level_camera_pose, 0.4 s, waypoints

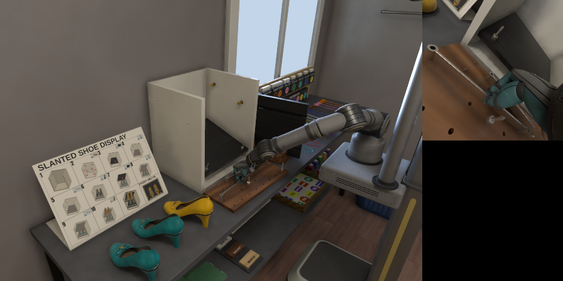R 134 733 1067, 0 100 0, -72 0 69, 0, tips 12 31 105, 20 42 105, 5 44 105. Base. Camera 773, 1 45 89, 100 -2 0
R533683517500600500428500569000t500500500i500500500m500500500 B500500500

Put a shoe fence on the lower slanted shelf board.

R533680517500600500428500569000t502519493i498492497m499494497
